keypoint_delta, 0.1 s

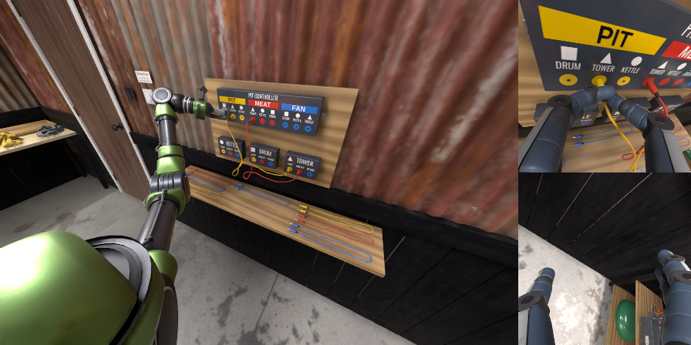R 379 777 109, 61 47 64, 66 -74 -9, 126, tips 0 -75 146, 12 74 147, -12 74 147. L -145 223 767, 69 41 59, 70 -21 -68, 0, tips 0 11 143, 12 3 139, -12 -15 147. Base. Head 27 34. Camera 1515, 0 57 82, 100 0 0

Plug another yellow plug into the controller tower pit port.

R500500500t500500500i500500500m500500500 L479497459497503504483505512t500503502i500487505m500500500 B500500500
